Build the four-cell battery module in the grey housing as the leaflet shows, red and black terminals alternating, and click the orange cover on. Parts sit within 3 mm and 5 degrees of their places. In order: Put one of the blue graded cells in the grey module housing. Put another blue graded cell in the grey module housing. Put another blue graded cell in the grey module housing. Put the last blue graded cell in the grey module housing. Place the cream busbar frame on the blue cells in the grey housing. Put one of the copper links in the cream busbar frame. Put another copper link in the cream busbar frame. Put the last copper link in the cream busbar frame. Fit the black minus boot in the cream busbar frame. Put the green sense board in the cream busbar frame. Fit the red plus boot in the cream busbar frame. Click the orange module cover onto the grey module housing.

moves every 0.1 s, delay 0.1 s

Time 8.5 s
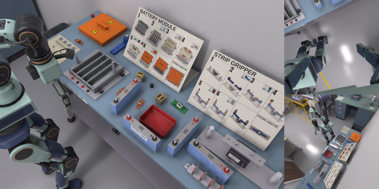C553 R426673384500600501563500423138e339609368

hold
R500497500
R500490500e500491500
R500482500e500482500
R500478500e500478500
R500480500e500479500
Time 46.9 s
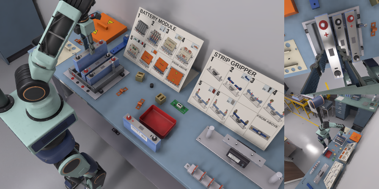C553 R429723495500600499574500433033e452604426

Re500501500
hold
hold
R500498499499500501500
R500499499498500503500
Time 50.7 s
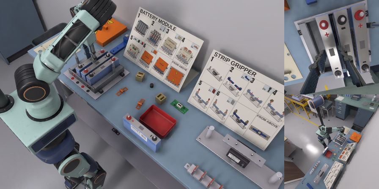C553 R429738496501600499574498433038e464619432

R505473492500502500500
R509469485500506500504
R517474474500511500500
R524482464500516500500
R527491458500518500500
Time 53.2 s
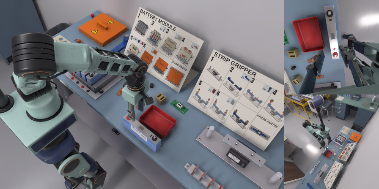C553 R494724397500600501439500420049e438600355

R507511490499504500500
R503507497499501500497
hold
hold
hold
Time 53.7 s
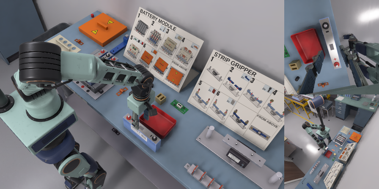C553 R498728391500600500432500426052e441603353

R500500500
hold
hold
R500509500
R499518500
R499523500
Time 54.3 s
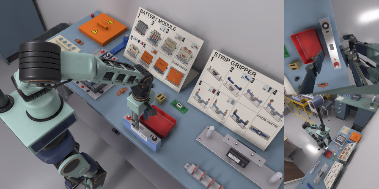C553 R498729391500600500433500426052e442604353

R499524500
R499521500
R500515500
R500508499
R500503500
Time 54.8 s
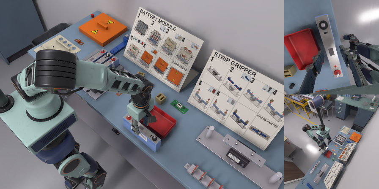C553 R498741391500600500433500426052e449609352

hold
R500500500500501500469
hold
hold
hold
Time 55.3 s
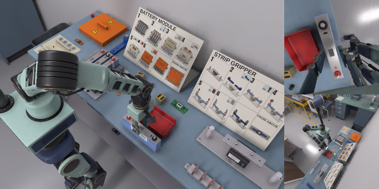C553 R498741391500600500432500427039e449609352

hold
hold
R499498500
R499490500
R500479500
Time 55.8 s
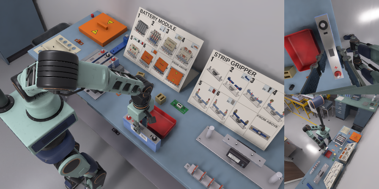C553 R498741391500600500432500427033e449609352

R501468500
R500460500
R500466500
R501478500
R501489500
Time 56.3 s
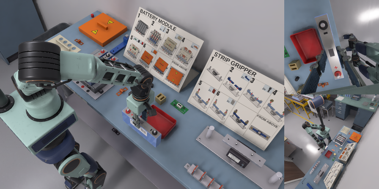C553 R497727391500600500432500427033e440603353

hold
hold
hold
hold
R500486501
R499474503500499499500
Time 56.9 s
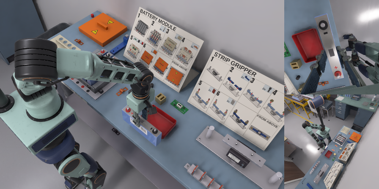C553 R498725391500600500432500427033e439602353

R497462510500496499500
R493458519500494500500e482487509
R491464532500490500500
R488474542500486500500
R485484549500483500500
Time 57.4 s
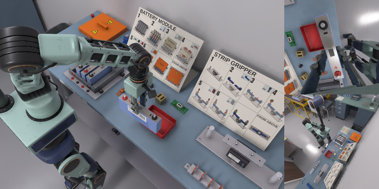C553 R495708399500600500440500420033e431596357

R484492552500482500500
R482496552500482500500
R481497551501483500500
R478496549501483500500
R475496548501482500500e515503517
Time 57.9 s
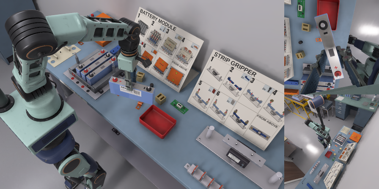C553 R486705427500600499469499405033e436594367

R472496547500482500500e516503518
R470497546501482500500
R469497544501482500500
R467496543501482500500
R466496541501483500500
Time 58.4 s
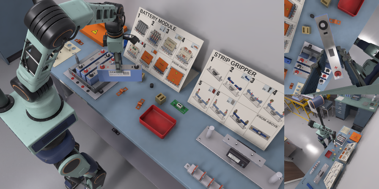C553 R470705452500600499503499400033e444594378

R464496541501483500500e513505528
R464497540500483500500e514506529
R463497540501482501500e511506532
R463496539501482501500e508506533
R462496538501483500500e507507535
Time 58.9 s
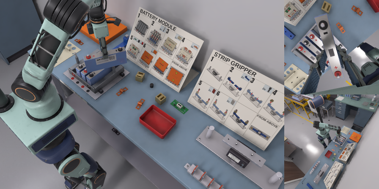C553 R451705474501600499536499407033e451597395

R462496538501483500500e505508537
R460496538501482500500e504510539
R461498536501483500500e502512539
R465503533501485500500e500513538
R473514525501488501500e501514533
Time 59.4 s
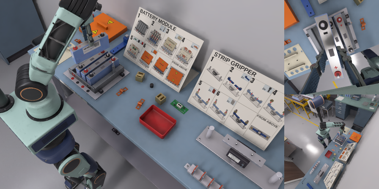C553 R429706495501600499565499424033e454602417

R483525516501492501500
R493530506
R499528500501499500500
R501521498
R500513499
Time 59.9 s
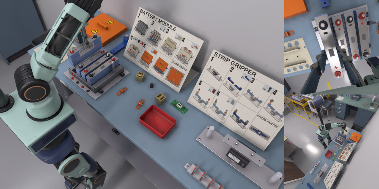C553 R421720503501600501574500433033e455610432

R500505500
R500499499
hold
hold
R501497499498500502500
